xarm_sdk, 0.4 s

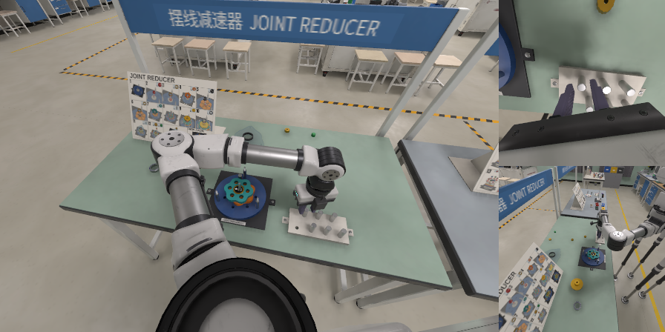R 522 -244 858, 0 0 -100, 0 -100 0, 31. Base. Head -9 49. Camera 247 -12 1421, 65 -10 -75, -15 -99 0
arm.set_servo_cartesian([522.0, -244.2, 858.5, -180.0, -0.3, 0.0])
arm.set_gripper_position(236)
base.move(0.0, 0.0, 0.0)
head.move(-8.5, 48.7)

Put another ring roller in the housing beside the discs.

arm.set_servo_cartesian([522.1, -244.2, 858.6, -180.0, -0.3, 0.0])
arm.set_gripper_position(0)
